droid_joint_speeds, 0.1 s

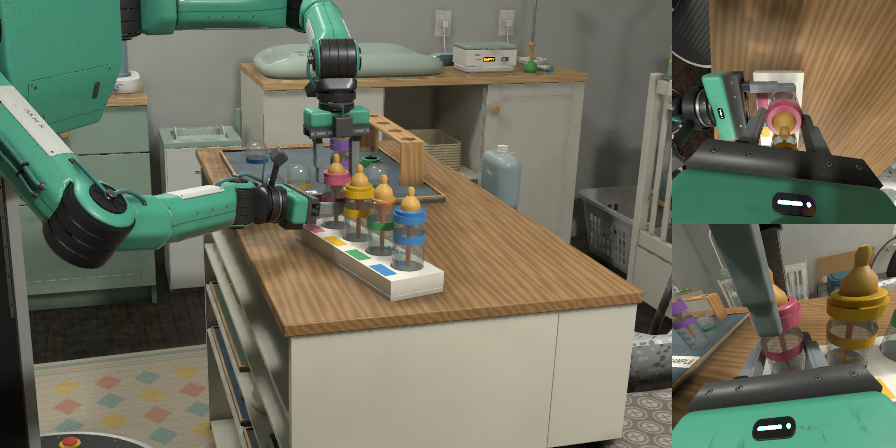R joints 52 12 -94 94 -36 -38 -87, 563 208 916, 66 74 -13, 75 -67 0, 51. L joints 90 44 -101 107 -94 80 -168, 559 202 973, 1 0 -100, 78 62 1, 52. Torso joints 691. Base. Camera 1116 -1316 1385, -33 90 -30, 94 35 1

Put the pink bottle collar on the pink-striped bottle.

[0.00, 0.00, 0.00, 0.00, 0.00, 0.00, 0.00, 0.63, 0.01, -0.01, 0.00, 0.00, 0.00, 0.00, 0.03, 0.61, 0.000, 0.000, 0.000, 0.00]
